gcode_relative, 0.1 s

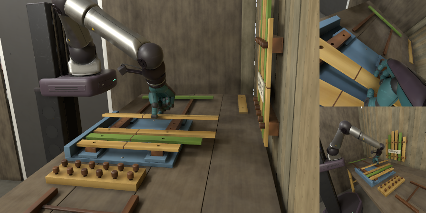R 463 -260 67, 0 -11 -99, 2 99 -11, 19, tips 17 23 107, 18 70 107, 6 45 63, -10 42 56, -22 42 51. Base. Camera 730 -1173 362, -26 93 -26, 96 26 -5

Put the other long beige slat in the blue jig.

G91 G1 X0.3 Y-0.5 Z-4.2 A0.2 B0.0 C0.4 S4.1
